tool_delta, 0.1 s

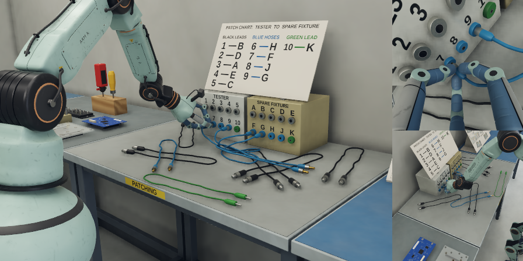R 22 359 1418, 69 62 37, -37 74 -56, 8, tips 0 -12 146, 12 3 144, -11 4 144. Base. Camera 415, -1 26 97, 100 4 0

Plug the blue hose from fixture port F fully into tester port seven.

R500502499502499499504t500497500i502501500m498501500 B500500500
